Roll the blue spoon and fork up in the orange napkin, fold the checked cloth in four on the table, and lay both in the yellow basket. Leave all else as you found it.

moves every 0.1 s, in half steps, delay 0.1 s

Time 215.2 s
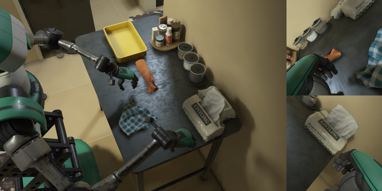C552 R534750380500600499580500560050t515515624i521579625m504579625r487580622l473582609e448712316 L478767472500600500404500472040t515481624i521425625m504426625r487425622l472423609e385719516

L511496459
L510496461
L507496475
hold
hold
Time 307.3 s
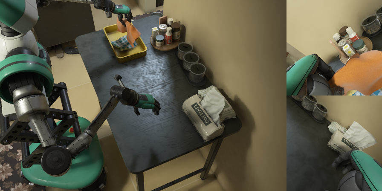C552 R500746422500600499594500535056t515512624i521582626m504582625r487582622l472585609e427705344 L476744575519598508407520469009t518473626i521447626m504450627r487452621l473451610e360698578

hold
hold
hold
hold
hold
L502502501501500498500
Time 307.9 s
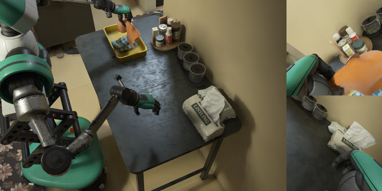C552 R500746422500600499594500535056t515512624i521582626m504582625r487582622l472585609e427705344 L476744575519598508407520468009t518473626i521447626m504450627r487452621l473451610e360698578

L513518505505496487500
L523536508509492475500e500522494
L521548507509494475500
L517548506507496481500t499476493i499513495m500508496
L508550501504498489500t499474492
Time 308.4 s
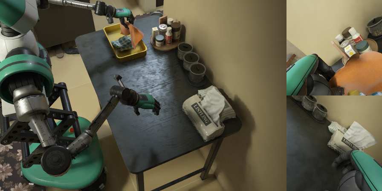C552 R500746422500600499594500535056t515512624i521582626m504582625r487582622l472585609e427705344 L480751577531594513412533466009t518473626i521447626m504450627r487452621l473451610e360702577

L500548500502498494500t498478494i499511496m500507496
L492544497
L487538495499500502500
L480532491498500506500
L476526489497500508500
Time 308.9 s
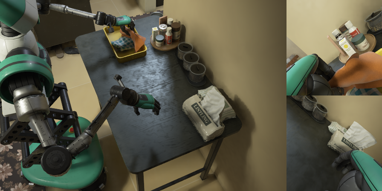C552 R500746422500600499594500535056t515512624i521582626m504582625r487582622l472585609e427705344 L480763576535593514414538466010t518473626i521447626m503450627r487452621l473451610e360708574

L472522488493500513500
L470520487492500516500
L468516489493500519500i499512496
L469516487493500519500m501507497
L472512488491500520500
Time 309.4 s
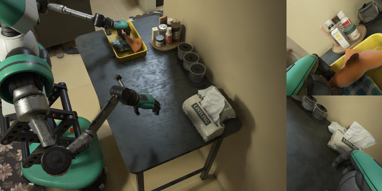C552 R500746422500600499594500535056t515512624i521582626m504582625r487582622l472585609e427705344 L472769573524597510410526464010t518473626i521447627m503450627r487452621l473451610e358706575

L476510489489500524500
L476508489489500526500t499477494
L476508489488500528500t499475493i498512496m501508496
L479508493488500528500t499477494i498511496
L484508492488500528500m501507496
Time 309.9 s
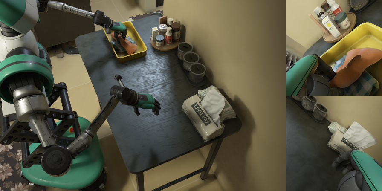C552 R500746422500600499594500535056t515512624i521582626m504582625r487582622l472585609e427705344 L465772570503600501407504463010t517474626i522448626m503450627r487452621l473451610e359704576

L489504494493500519500t499478494
hold
L500500500
hold
hold
hold
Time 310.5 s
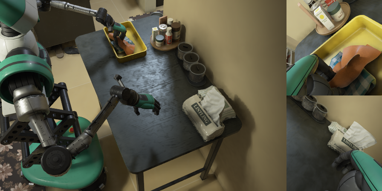C552 R500746422500600499594500535056t515512624i521582626m504582625r487582622l472585609e427705344 L462773569490599497408490463010t517473626i521447626m503450627r487452621l473451610e362704576

hold
hold
hold
hold
hold
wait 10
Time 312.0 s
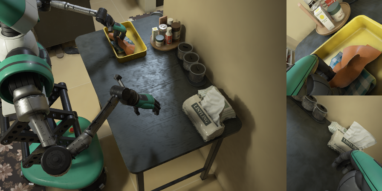C552 R500746422500600499594500535056t515512624i521582626m504582625r487582622l472585609e427705344 L462773569490599497408490463010t517473626i521447626m503450627r487452621l473451610e362704576

hold
hold
hold
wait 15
Lt499481495i500507498m501503498r500497501l499497500
Lt498493497i500494500m500491500r500492501l498490501
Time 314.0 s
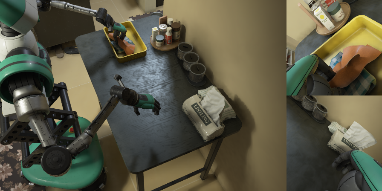C552 R500746422500600499594500535056t515512624i521582626m504582625r487582622l472585609e427705344 L462773569490599497408490463010t517473626i521447626m503450627r487452621l473451610e362704576

Lt498505498i500481500m500481499r499480501l499476501
Lt498509499i501478499m500476500r500478500l500475500
Lt499512499i500480497m501483498r501482499
Lt500507500i500490498m501491499r501489499l501491498
Lt500502500m501498499
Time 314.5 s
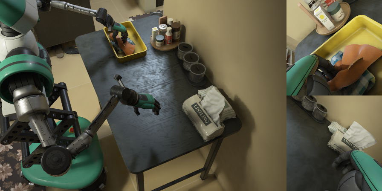C552 R500746422500600499594500535056t515512624i521582626m504582625r487582622l472585609e427705344 L462773569490599497408490463033t515478625i521430626m503429627r487432622l472428610e362704576

hold
hold
hold
hold
L500498500
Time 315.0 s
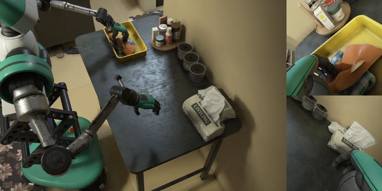C552 R500746422500600499594500535056t515512624i521582626m504582625r487582622l472585609e427705344 L462773569490599497408490463042t515482625i521424625m504425625r488424621l472422609e362704576

hold
hold
L500498500
hold
L500496500
Le501490503
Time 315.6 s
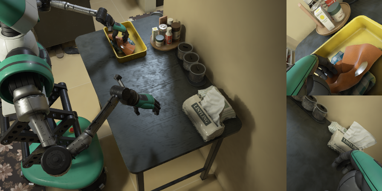C552 R500746422500600499594500535056t515512624i521582626m504582625r487582622l472585609e427705344 L462773569490599497408490463042t515482625i521424625m504425625r488424621l472422609e362704576

L498494499
L500490500
L498478499
L500460500
L498448499
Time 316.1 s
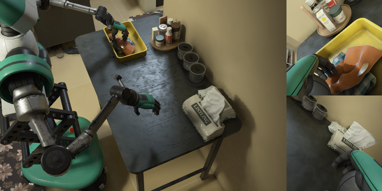C552 R500746422500600499594500535056t515512624i521582626m504582625r487582622l472585609e427705344 L462769569490599497408490463042t515482625i521424625m504425625r488424621l472422609e362702577

L496442499501502498500
L494436498502500494500
L491430497504500489500
L491444497503500491500
L494472498
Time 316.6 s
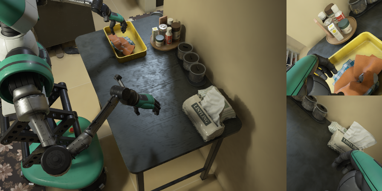C552 R500746422500600499594500535056t515512624i521582626m504582625r487582622l472585609e427705344 L461753569496600499407496463042t515482625i521424625m504425625r488424621l472422609e358697579

hold
hold
hold
L498504499500498500500t500498500m500501500l500502500
L494528500501486496500t500497500r500502500
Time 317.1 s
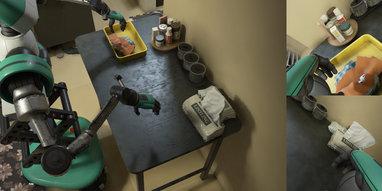C552 R500746422500600499594500535056t515512624i521582626m504582625r487582622l472585609e427705344 L461751569496600499407496463042t515482625i521424625m504425625r488424621l472422609e356695579

L490554499502474494500t500491499i500503500m500502500
L490562499502474494500t500498500i500500501m500501500
L492558499503480497500t500501500i500502500m500501500
L494550500503488499500i500501500
L496542499
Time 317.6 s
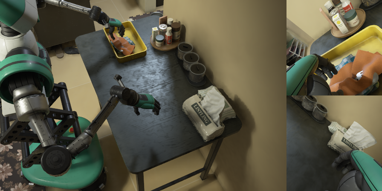C552 R500746422500600499594500535056t515512624i521582626m504582625r487582622l472585609e427705344 L459763569500600500415500448036t515477624i521425626m504426625r488426621l472424609e356699578

L498536499
L500536500500500500500
L500522500
L500508500
hold
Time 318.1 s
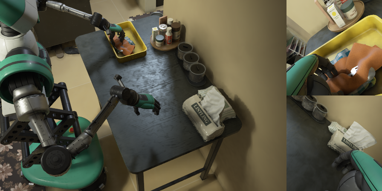C552 R500746422500600499594500535056t515512624i521582626m504582625r487582622l472585609e427705344 L458772568500600500416500446038t515479624i521427625m504427625r488426621l472424609e357703576

hold
hold
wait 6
L498504499501500498500t500496500i500503500m500504500r500503500l500505500
L498508499501500496500t500495500i500504500m500505500r500504500l500506500
Lt500495500i500504500m500505500r500504500l500506500
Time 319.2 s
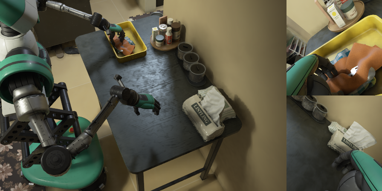C552 R500746422500600499594500535056t515512624i521582626m504582625r487582622l472585609e427705344 L458773568500600500416500446037t515479624i521427625m504427625r488427621l472425609e357703576

Lt500495500i500504500m500505500r500504500l500505500
Lt500495500i500504500m500505500r500504500l500505500
Lt500494499i500504500m500506499r500504500l500505500
Lt500498499i500504500m500507499r500504500l500505500
L500502500i500505500m500502499r500504500l500505500
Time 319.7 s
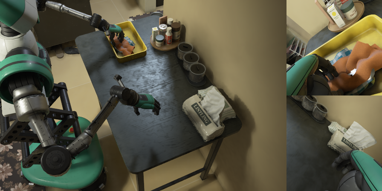C552 R500746422500600499594500535056t515512624i521582626m504582625r487582622l472585609e427705344 L458773568502600501416502446029t515476625i521433625m504432626r488433621l472434609e357703576

Li500505500r500504500l500505500
Lt500498500i500506500r500504500l500504500
Li500507500r500505500l500504500
Li500508499r500505500l500504500
Li500509499r500505500l500504500
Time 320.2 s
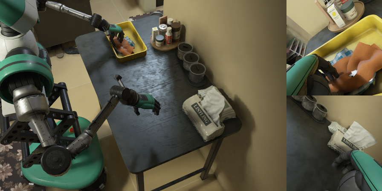C552 R500746422500600499594500535056t515512624i521582626m504582625r487582622l472585609e427705344 L458773568502600501416502446029t515479625i521436627m504434625r488438622l472441609e357704576

Lt501489498i499507498m500502500l500499500
Lt502482496i499510496m500504499r500503500
Lt502476494i499513495m500506498l500498500
hold
Lt501486497i499509498m500503500
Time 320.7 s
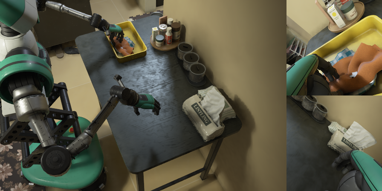C552 R500746422500600499594500535056t515512624i521582626m504582625r487582622l472585609e427705344 L458773568502600501416502446020t515473624i521441625m504436625r488443622l472442609e357703576

Lt501489497i499509497m500503499r500501500l500501500
Lt502488497i499510497m500504499
Lt502486496i500512496m500505498r500502500l500502500
Lt502485496
hold
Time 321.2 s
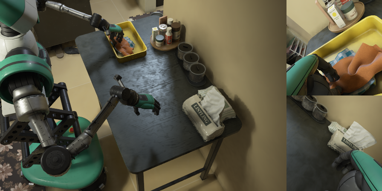C552 R500746422500600499594500535056t515512624i521582626m504582625r487582622l472585609e427705344 L458773568502600501416502446014t514469623i521442626m504437625r488444622l472442609e357703576

hold
hold
Lt502484495i498512496m500506498r500502500l500501500
hold
hold
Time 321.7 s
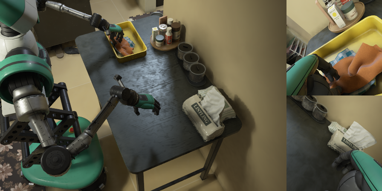C552 R500746422500600499594500535056t515512624i521582626m504582625r487582622l472585609e427705344 L458773568502600501416502446014t514468624i522443626m504436625r488446622l472444609e357703576

hold
hold
hold
hold
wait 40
L503502503493500514500
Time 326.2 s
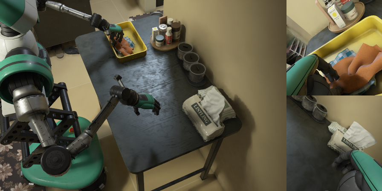C552 R500746422500600499594500535056t515512624i521582626m504582625r487582622l472585609e427705344 L458773568502600501416502446014t514469624i521443626m504437625r488447622l472445609e357703576

L508498507484500526500e538498501
L512496508478500533500
L514496509478500533500t502483495i499513495m501506498r500501500l500501500
L513496507478500533500
L513496507478500533500
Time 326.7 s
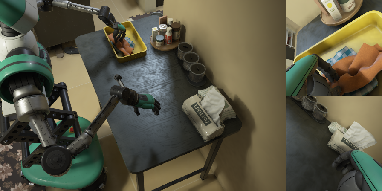C552 R500746422500600499594500535056t515512624i521582626m504582625r487582622l472585609e427705344 L460771570479597486419475448004t515463622i520448625m504441624r488448622l472445609e366704576

L513498507479500531500t501493498i500506498m500502500r500501500l500502500
L514500507479502531500t502492497i500507498
L514502507480502531500t502491497i500508498
L514502507480500531500t502489497i500509497m500502500
L513502507480500533500r500501500l500501500
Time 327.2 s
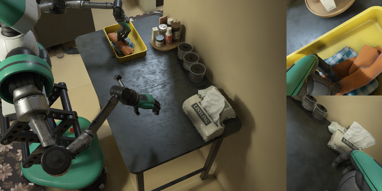C552 R500746422500600499594500535056t515512624i521582626m504582625r487582622l472585609e427705344 L463771571452583470430443456001t515462622i521449625m504443624r488449622l472447609e383706570

L511504506481500529500t502488496i499509497m500503500
L508502503487500519500i499510496r500502500l500502500
L501500503t501487495i499511496m500503499
Lr500502500l500502500
hold
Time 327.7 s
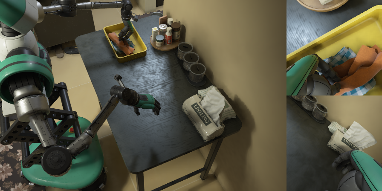C552 R500746422500600499594500535056t515512624i521582626m504582625r487582622l472585609e427705344 L464771572439569461442428463000t515461623i521449626m504445624r488451622l472449609e399704561

hold
Lm500503499
hold
hold
hold
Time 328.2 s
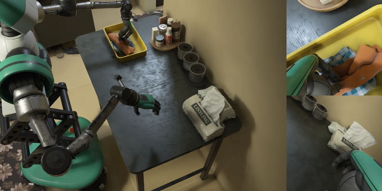C552 R500746422500600499594500535056t515512624i521582626m504582625r487582622l472585609e427705344 L464771572439569461442428463000t515461623i522449626m504445624r488452622l472450609e399704561

L503500503504500495500i498511496
L507500505508500490500
L509500505509500486500
L509500505509500486500t502485495i500511495m500503499r500501500l500501500
L508500507509500486500
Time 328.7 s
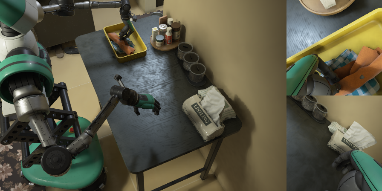C552 R500746422500600499594500535056t515512624i521582626m504582625r487582622l472585609e427705344 L466771573445575465437434459000t515462623i520450626m504446624r488452622l472450609e396705563

L508498507509500486500
hold
hold
hold
hold
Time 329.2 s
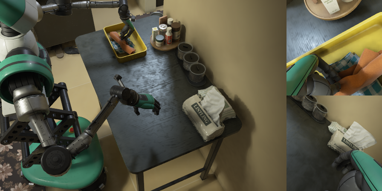C552 R500746422500600499594500535056t515512624i521582626m504582625r487582622l472585609e427705344 L467771574450581468432441456000t516461623i523449626m504445625r488453622l472451609e392705566

hold
hold
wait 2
Li497512496
L502498501t501491496i498508497m500500499r499496500l499497501
Lt500503499i499495500m500492500r499489501l498490501
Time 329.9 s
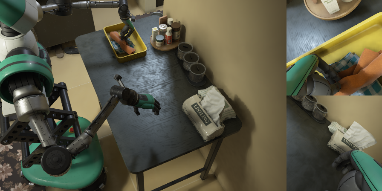C552 R500746422500600499594500535056t515512624i521582626m504582625r487582622l472585609e427705344 L467771574450581468432441457000t515461623i521449626m504445625r488453622l472451609e392705565

Lt500514501i500484501m500486501r499480501l499479501
Lt500517502i500480500m500485501r499477501l502483500
Lt500515502i500483500r501485499l502486499
Lt500507500i500492499l501493499
Lt500502500
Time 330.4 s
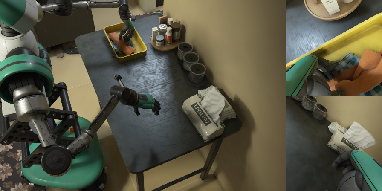C552 R500746422500600499594500535056t515512624i521582626m504582625r487582622l472585609e427705344 L468771574450581468432441457033t515477625i521430626m504429625r487429622l473430609e392705565

hold
Ll500499500
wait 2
L500498500
L502498501
L502496501
L502496501
L501496503
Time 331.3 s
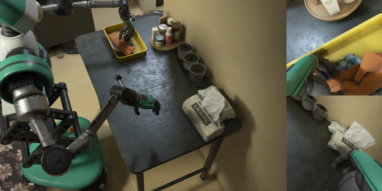C552 R500746422500600499594500535056t515512624i521582626m504582625r487582622l472585609e427705344 L468771574450581468432441457034t515478625i521429625m504429625r488428621l472426609e393705565

L501494503
L502490501
L502474501505500493500
L501458503509500486500
L494444498514500477500e442480537
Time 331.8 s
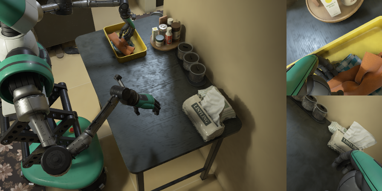C552 R500746422500600499594500535056t515512624i521582626m504582625r487582622l472585609e427705344 L468768575451582469431442456035t515478625i521429625m504429625r488428621l472426609e392704566

L487436493518500472500
L479434488520500469500
L474436484520500469500
L457440477518504472500
L439446468514510477500
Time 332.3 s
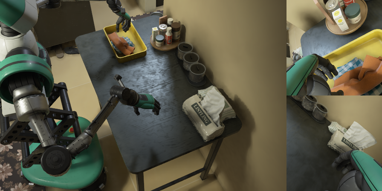C552 R500746422500600499594500535056t515512624i521582626m504582625r487582622l472585609e427705344 L466753573473595483420469449035t515478625i521429625m504429625r488428621l472426609e374699576

L422454462509516482500
L415462459507518486500
L411466458507520486500
L411468458507520487500
L435476469503514491500
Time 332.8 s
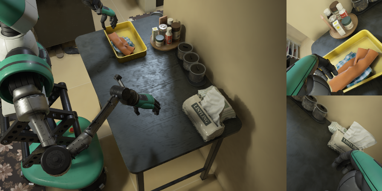C552 R500746422500600499594500535056t515512624i521582626m504582625r487582622l472585609e427705344 L447742564490599496410489458035t515478625i521429625m504429625r488428621l472426609e348687580

L469488485
hold
hold
hold
hold
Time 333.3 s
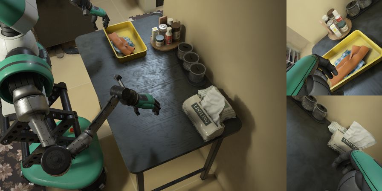C552 R500746422500600499594500535056t515512624i521582626m504582625r487582622l472585609e427705344 L438739560494600497407493463035t515478625i521429625m504429625r488428621l472426609e338678579

L525522509503492499500t500497500i500503500m500503500r500503500l500503500
L551544518504486495500t500492498i500504499m500502499
L566558523502482494500t500497500i500502500m500502500r500501500
L566556523503480492500t500493499i500503500m500502500r500501500
L558558521505480493500t501487497i500507499m500504499e556550498
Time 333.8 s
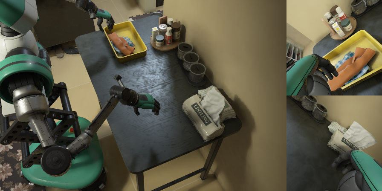C552 R500746422500600499594500535056t515512624i521582626m504582625r487582622l472585609e427705344 L447746563496600498410496456027t515473624i521432625m504431625r488431621l472429609e346687580

L547558517504484495500t500499500i500501500m500501500
L532558511503490497500t500506501i500498500
L515558505m500498501
L505552504
L502544501501500498500
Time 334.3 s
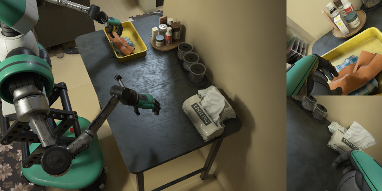C552 R500746422500600499594500535056t515512624i521582626m504582625r487582622l472585609e427705344 L457761567499600500416499446026t515473624i521432625m504432625r488431621l472429609e356698578

L500538500501500496500
L500534500
L499530502
L500528500501500498500
L500518500
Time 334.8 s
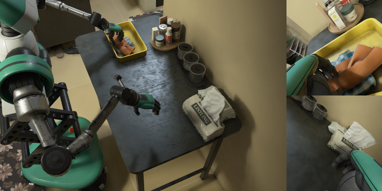C552 R500746422500600499594500535056t515512624i521582626m504582625r487582622l472585609e427705344 L458770567501600501416501446028t515475624i521432625m504432625r488431621l472429609e357701577

hold
L498506499i500499501
hold
Lt500497500i500501501m500502501r500502500l500503500
L500502500t500495500i500505500m500504500r500504500l500505500
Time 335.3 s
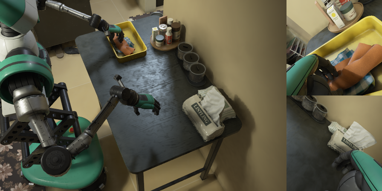C552 R500746422500600499594500535056t515512624i521582626m504582625r487582622l472585609e427705344 L458773567502600501416502446027t515475624i521432625m504432625r488431621l472429609e357702577

Li500505500m500504500r500504500l500505500
L502502501t500496500i500506500m500505500r500504500l500505500
L503502503t500496500i500505500m500504500r500504500l500505500
L505502504t500496500i500505500m500504500r500504500l500505500
Lt500495500i500506500m500504500r500504500l500505500
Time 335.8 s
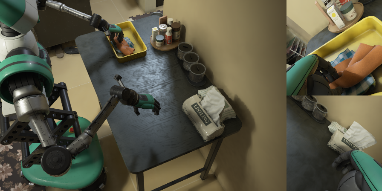C552 R500746422500600499594500535056t515512624i521582626m504582625r487582622l472585609e427705344 L458773568502600501416502446016t515470625i521440626m504438625r488437621l472436609e357702577

L503502503t500493500i500506500m500504501r500504500l500505500
L505502504t500497499i500506499m500504500r500504500l500505500
L505502504i500502499m500505500r500505500l500506500
L505504504m500506499r500505500l500506500
L505502504m500505500r500505500l501506500
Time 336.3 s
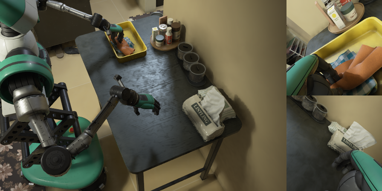C552 R500746422500600499594500535056t515512624i521582626m504582625r487582622l472585609e427705344 L460772568502600501416502446014t515473626i521444626m504444625r488443621l472444609e358703577

L505502504m500503500r500505500l501505500
Lt501488497i500503499m500501499r500504500l501500500
L501504503499500502500t501481495i499507498m500503498r500503500l500499500
L506500506492500512500t502476493i499510496m500504497
L512498508485500524500
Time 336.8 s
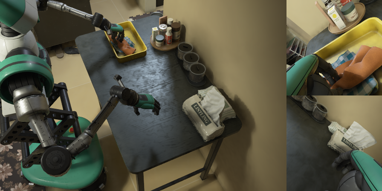C552 R500746422500600499594500535056t515512624i521582626m504582625r487582622l472585609e427705344 L461772569501600501416502446011t515471625i521444625m504446625r488450622l473449609e359703577

L518496510481500529500t503483495i500508497
L518494510479500531500r500501500
L518494510479500531500t502487495i500507498m501504499l500501500
L518496510481500529500t502487496
L519496511482500528500r500501500
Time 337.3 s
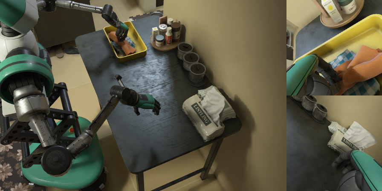C552 R500746422500600499594500535056t515512624i521582626m504582625r487582622l472585609e427705344 L464771571477596485419473448000t515461623i521448624m504447624r488451622l473449610e371704575

L519498511483500524500i499507497m500505498l500501500
L518500510486500521500t501486495i499508497r500502500l500501500
L516502510490500518500
L516504510491500514500l500501500
L514504509492500512500i499509497
